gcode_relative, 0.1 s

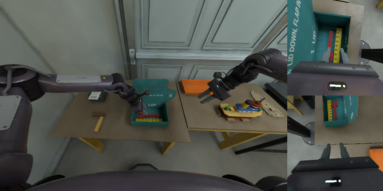R 483 -340 226, 0 50 -87, 100 -1 0, 30. L 470 -12 123, 1 -46 -89, -100 -2 0, 30. Base. Head 0 49. Camera 135 -3 663, 66 0 -76, 0 -100 0

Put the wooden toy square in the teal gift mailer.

T2 G91 G1 X-4.4 Y24.3 Z5.1 A1.6 B1.4 C6.1 S52.2
